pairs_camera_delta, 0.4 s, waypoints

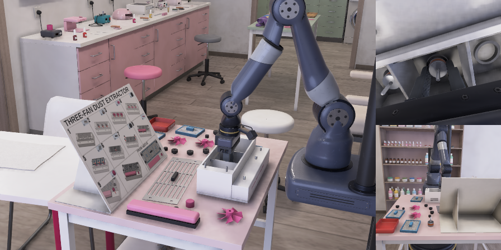R 134 140 1563, -1 93 36, -35 33 -88, 30. Base. Camera 718, 2 -94 -35

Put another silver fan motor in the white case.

position x=+0 y=+1 z=+1 rotation rx=+0.0 ry=+0.0 rz=-0.1 grip=+15 | base forward=+0 left=+0 turn_left=+0.0
